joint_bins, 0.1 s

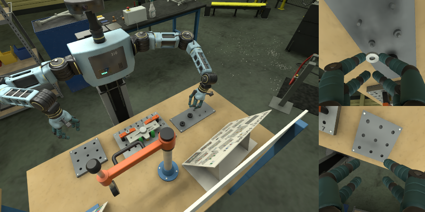R joints 82 96 -74 137 -84 95 -70, 318 -329 216, 0 0 -100, 38 -93 0, 40, tips 19 -28 131, 19 28 131, -19 28 131, -19 -28 130. L joints 80 71 -101 86 -71 75 -16, 436 370 65, -14 -31 -94, 91 -42 0, 19, tips 19 18 131, 19 -17 131, -19 -10 129, -19 9 129. Torso joints 762. Base. Camera 939 -170 862, -58 33 -74, 54 84 -5

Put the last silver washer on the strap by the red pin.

128 128 128 128 128 128 128 92 128 128 128 128 128 128 128 128 128 128 128 128 133 130 132 141 127 133 141 10 128 128 128 128 128 128 128 128 128 128 128 128 128 128 128 128
